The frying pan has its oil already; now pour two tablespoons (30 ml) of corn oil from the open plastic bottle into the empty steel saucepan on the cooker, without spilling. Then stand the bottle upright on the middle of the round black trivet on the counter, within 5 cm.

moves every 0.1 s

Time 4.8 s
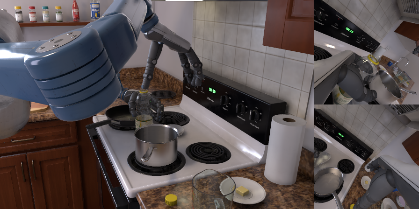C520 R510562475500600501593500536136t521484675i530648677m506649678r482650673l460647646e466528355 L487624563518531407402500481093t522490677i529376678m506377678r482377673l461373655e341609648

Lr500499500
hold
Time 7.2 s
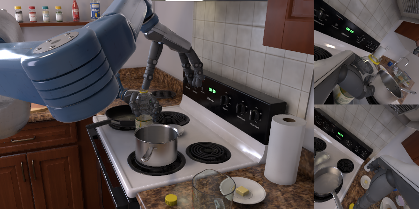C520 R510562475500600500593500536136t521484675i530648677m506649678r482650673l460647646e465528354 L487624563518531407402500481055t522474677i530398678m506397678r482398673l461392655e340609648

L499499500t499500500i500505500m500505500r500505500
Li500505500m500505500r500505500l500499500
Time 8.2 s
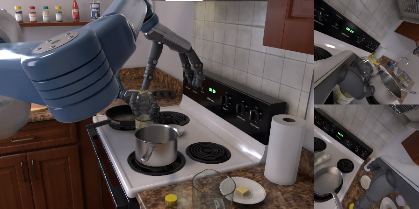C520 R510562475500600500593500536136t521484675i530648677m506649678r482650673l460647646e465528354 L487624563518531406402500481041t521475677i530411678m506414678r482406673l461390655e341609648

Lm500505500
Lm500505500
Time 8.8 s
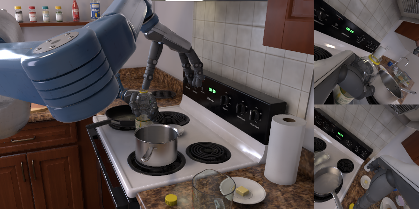C520 R510562475500600500593500536136t521484675i530648677m506649678r482650673l460647646e465528354 L487624563518531406402500481038t521475677i530410678m506422679r482406673l461390655e340609648

Lt501481497i500508498m500503498r500502499
Lt502467493i499515495m500506496r500504499l500501500
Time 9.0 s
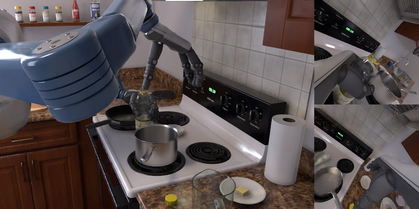C520 R510562475500600500593500536136t521484675i530648677m506649678r482650673l460647646e465528354 L487624563518531406402500481029t522468676i530414677m506423678r482407672l461390655e341609648

Lt503459488i499520493m501510494r500505499l500502500
Lt502466490i499516494m501511494r500506498
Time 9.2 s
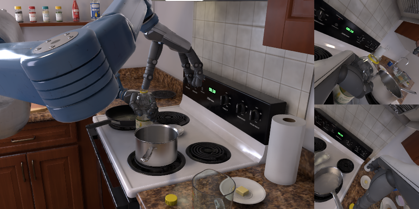C520 R509562474500600500593500536136t521484675i530648677m506649678r482650673l460647646e465528354 L487624563518530406402500481016t522460673i529420675m506424676r482409672l461391655e340609648

Lt502471492i499511496m501511495r501507498l500502500
Lt502474494i500509498l500502500
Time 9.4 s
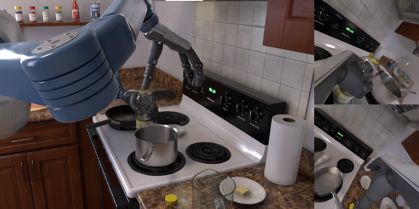C520 R510562474500600500593500536136t521484675i530648677m506649678r482650673l460647646e465528354 L487624563518530406402500481014t522459673i529422674m507426676r482409672l461392655e340609648

Li500508498m500509496
hold
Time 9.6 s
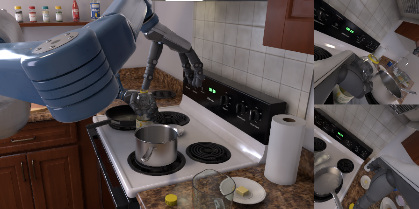C520 R510562474500600500593500536136t521484675i530648677m506649678r482650673l460647646e465528354 L487624563518530406402500481016t522460674i530420675m506426676r483410672l461393655e340610648

hold
L499492501
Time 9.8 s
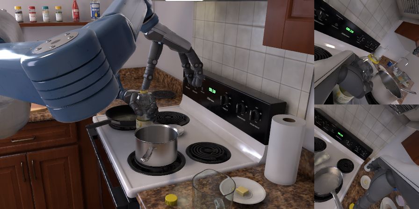C520 R510562474500600500593500536136t521484675i530648677m506649678r482650673l460647646e465528354 L487624563518530406402500481016t522460674i529421674m506426676r483410672l461393655e340610648

L499484501
L499474500m500507497r500505499l501502500
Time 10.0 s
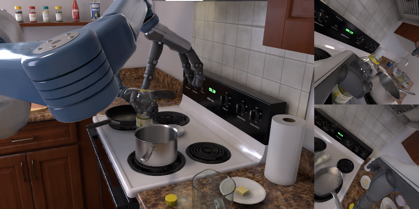C520 R510562475500600500593500536136t521484675i530648677m506649678r482650673l460647646e465528354 L487620563518530406402500481014t520459673i529420674m506427675r483412671l461393655e341608648

L499468499502500500500
L501461497504500500500
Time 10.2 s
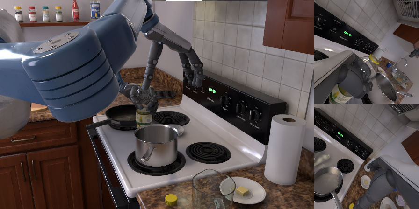C520 R510562475500600500593500536136t521484675i530648677m506649678r482650673l460647646e465528354 L487614563518531407402500481015t520460674i529420674m506427675r483413672l461394655e342605651

L505459495507500500500
L510471489512500500500t505473493r500505499l499501500
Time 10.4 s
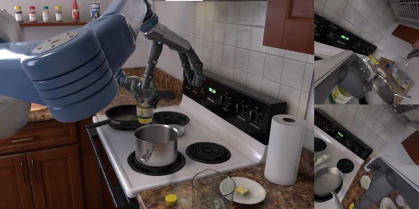C520 R509562475500600500593500535136t521484675i530648677m506649678r482650673l460647646e465528354 L489606562518536408402501481015t520460674i529420674m506427675r483413672l461394655e345600654

L514488486515500499500
L516500483516500499500
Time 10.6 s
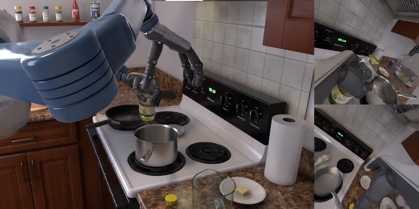C520 R510562475500600500593500536136t521484675i530648677m506649678r482650673l460647646e465528354 L492605559518546413402504481015t521460674i529420674m506427675r482414672l460394655e351597655

L516505483517500499500r500505498l500502500
L516506483518500498500
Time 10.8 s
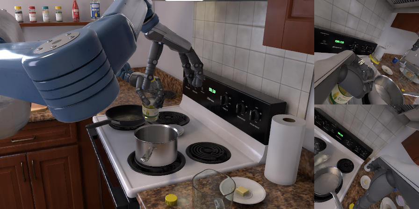C520 R510562475500600500593500536136t521484675i530648677m506649678r482650673l460647646e465528354 L496608555518555419402507482015t521460674i529420674m506428675r482414672l460395655e357598653

L516507483518500498500
L515507483517500499500
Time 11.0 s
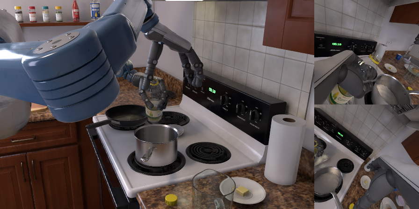C520 R510562475500600500593500536136t521484675i530648677m506649678r482650673l460647646e465528354 L500610552519565426402510484015t521460674i529420674m506428675r482414672l460395655e364599651

L514507484517499499500
L512507486518499498500
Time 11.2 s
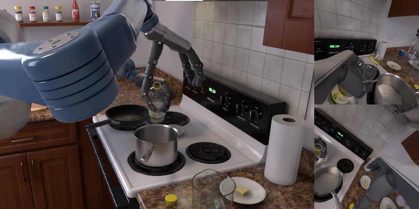C520 R510562474500600500593500535136t521484675i530648677m506649678r482650673l460647646e465528354 L503613549520572434402513484015t521460674i529420674m506428675r482414672l460395655e370600648

L509507488518500498500
L506506491518500499500i500508498m500505498r501505498l500502500
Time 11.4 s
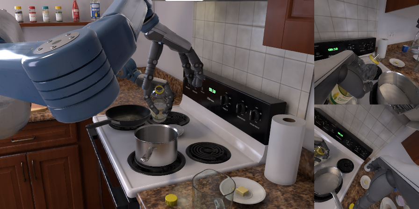C520 R510562474500600500593500535136t521484675i530648677m506649678r482650673l460647646e465528354 L505615547521580443402516486015t521460674i529420674m506428675r482414672l460395655e376600646

L503507494518500499500
L500506496517500499500
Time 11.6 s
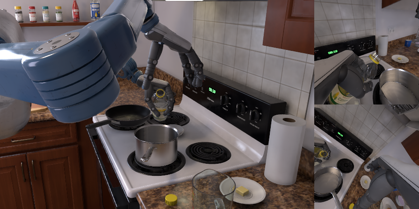C520 R510562474500600500593500536136t521484675i530648677m506649678r482650673l460647646e465528354 L506617547521586453402518488015t521460674i529420675m506427675r483414672l460396655e380600644

L498506497517500499500
L498504498518500499500
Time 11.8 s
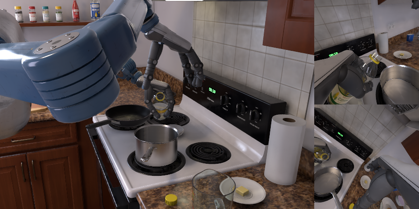C520 R510562474500600500593500536136t521484675i530648677m506649678r482650673l460647646e465528354 L506619547523590464403520490015t522460674i529420675m506427675r483414672l460396655e383600642

L498504497518500499500e521492493
L498502497517500499500e521491493
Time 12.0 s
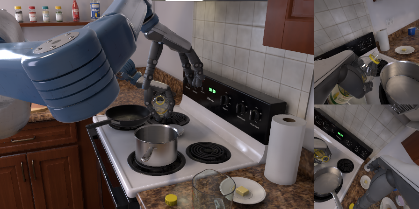C520 R510562474500600500593500536136t521484675i530648677m506649678r482650673l460647646e465527354 L506621547524594475403522492015t522460674i529420675m506428675r483414672l460396655e387598641

L497501497516500500500
L498500497514501500500
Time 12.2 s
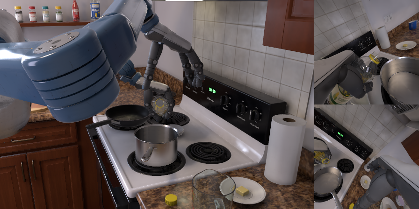C520 R510562474500600500593500536136t521484675i530648677m506649678r482650673l460647646e465527354 L506621546524596484403524495015t522460674i529420675m506428675r483414672l460396655e391597639

L498499498513501500500
L498499498511500500500
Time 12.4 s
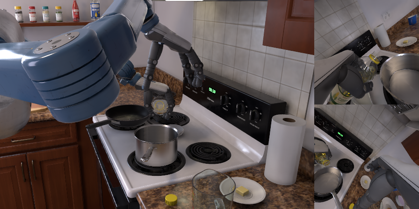C520 R510562474500600500593500536136t521484675i530648677m506649678r482650673l460647646e465527354 L506622546524597492403524497015t522460674i529420675m506428675r483414672l460396655e394596638

L498499498510500500500t503473493m501504498r500506498l501502500
L498499499509500500500
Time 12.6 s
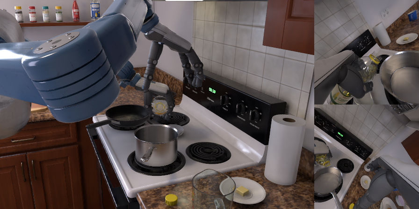C520 R510562474500600500593500536136t521484675i530648677m506649678r482650673l460647646e465527354 L506622546525597498403525498015t522460674i529420675m506428675r482414672l461396655e396596637

L498498498508500500500
L498498499507500500500t503468491i499514496m500507498r500503499
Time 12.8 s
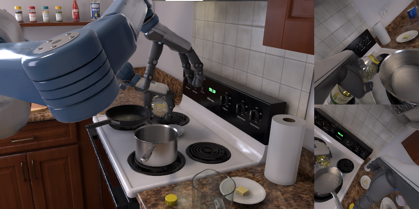C520 R510562474500600500593500536136t521484675i530648677m506649678r482650673l460647646e465527354 L506622546525597503403525500015t522460674i529420675m506428675r482414672l461396655e398595636

L498498499506500500500
L498498499505500500500
